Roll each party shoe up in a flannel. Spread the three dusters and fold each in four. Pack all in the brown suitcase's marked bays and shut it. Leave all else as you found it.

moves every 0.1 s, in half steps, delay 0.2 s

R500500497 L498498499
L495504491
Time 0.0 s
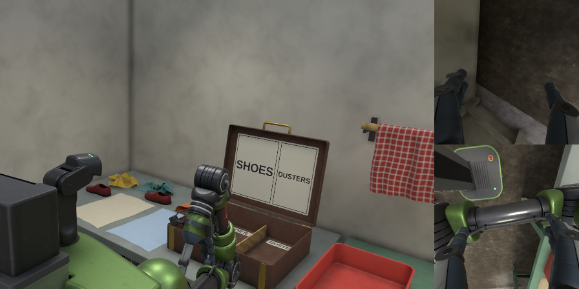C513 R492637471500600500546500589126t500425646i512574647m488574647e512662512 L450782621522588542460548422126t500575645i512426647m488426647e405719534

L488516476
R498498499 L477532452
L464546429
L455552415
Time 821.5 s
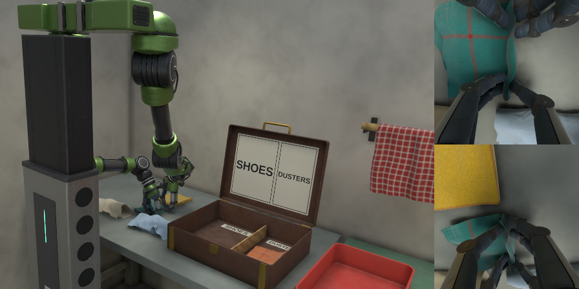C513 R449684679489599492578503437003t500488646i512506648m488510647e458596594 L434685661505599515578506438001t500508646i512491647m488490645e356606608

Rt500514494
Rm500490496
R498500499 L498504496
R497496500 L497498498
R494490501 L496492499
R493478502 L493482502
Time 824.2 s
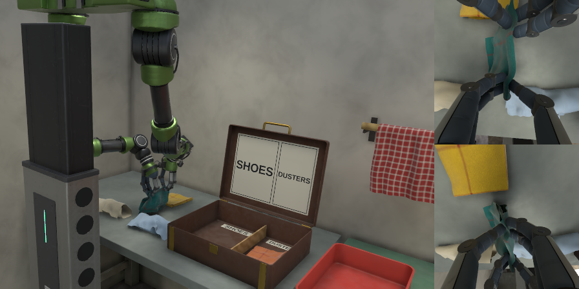C513 R447659681489599492578503437000t500490646i512507647m488508647e457579592 L432659663504599515578506438000t500508646i512491647m488490646e354589606

hold
hold
hold
hold
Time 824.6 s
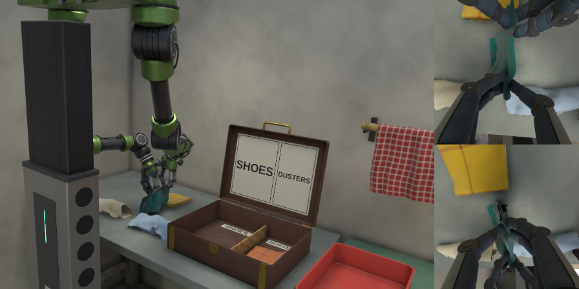C513 R447658681489599492578503437000t500490646i512507647m488508647e457577592 L432658663504599515578506438000t500508646i512491647m488490646e354587606

R503488500502502501500 L501486498503504500500
R507476498505504504500 L503474500503508500500
R510466497506506505500 L506464499504510501500
R514462495506508505500 L507462498503510502500
R515460494506510505500 L510460497505508504500
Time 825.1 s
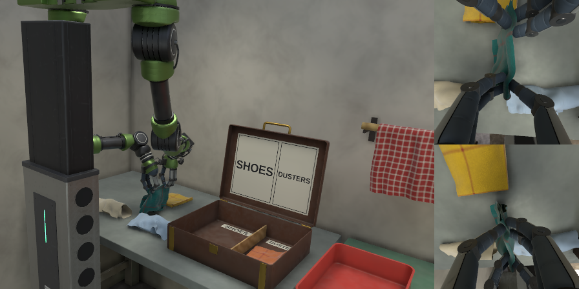C513 R447655681488599494577505436000t500490646i512507647m488508647e457577591 L432656663505599516576507436000t500508646i512491647m488490646e354587606

R518460493505512504500 L510460497505510504500
R519460492505512504500 L510460497505512504500
R521460489506512502500t500508496i500492496m500494497 L511460496505512504500
R524460486508514503500t500508497i500492497m500495498 L513460493506514502500
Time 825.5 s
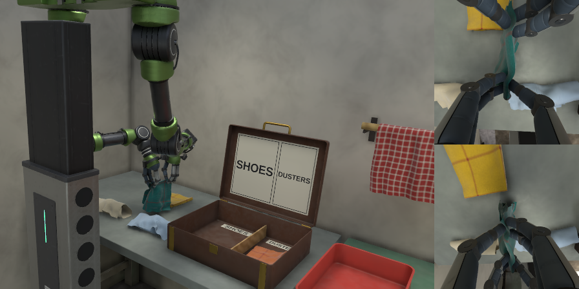C513 R450649680485599498573510432000t500490646i512507647m488508647e457580586 L434649663504598519572510432000t500508646i512491648m488490646e354587607

R527462481506516502500t500509496i500491496m500494497 L517462491506516502500
R531462476505518504500t500510496i500490496m500493497 L522462484506518502500
R536464473505518504500t500511495i500489495m500492496 L526464482505518504500
R543464467506520502500t500513494i500488495m500491496 L532464479505520504500
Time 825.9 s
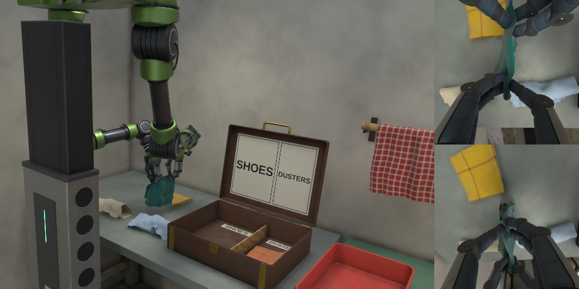C513 R454642678483599503566513426000t500490646i512507647m488508647e458582580 L436642662505598522566513426000t500508646i512491648m488490646e355587608

R547464465506520502500t500514494m500490496 L536466477505520504500
R551466461504522501500 L540464475504522501500
R553468458504524501500 L541466473504524501500
R553468455504526501500 L541466473504526501500
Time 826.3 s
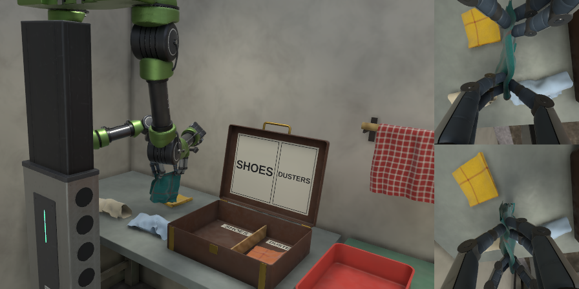C513 R461636673482598508557517420000t500490645i512507647m488508646e458584572 L442636659505597524556517419000t500508646i512491648m488490646e358587611

R553468455504526501500 L541468473506526502500
R554468453504528501500i500487494 L539468472506528502500
R552470452506528499500 L541468473506528502500
R552470452507530501500 L541470473504530501500
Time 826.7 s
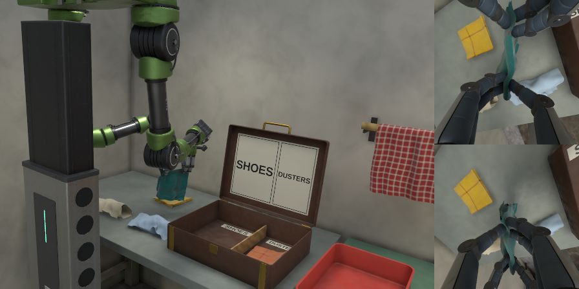C513 R471631666483598514544520412000t500491645i512507648m488508647e457586563 L450631655508596526543520412000t500508646i512491648m488490645e362587614

R552470449507532501500 L544470473506532499500i500513494
R553470448506532499500 L544470473506534499500
R554472446507534498500 L546470473507534501500
R554474446505534496500 L546474473506534499500
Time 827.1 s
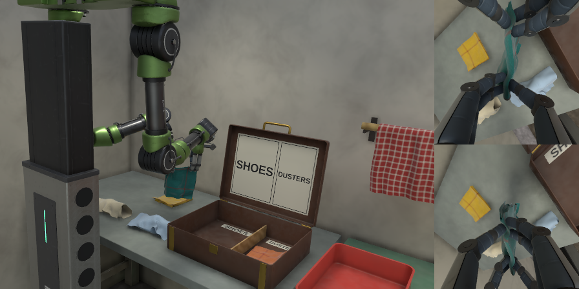C513 R480626657485597520527524407000t500491645i512507648m488508647e454587555 L457626651513595528527523406000t500508646i512491648m488491645e368587617

R553478448504534498500 L548478474506532499500
R553482448504532498500 L549482472503532500500
R553486448504532498500 L549486472503532500500
R553490448502532497500 L551488474503532500500
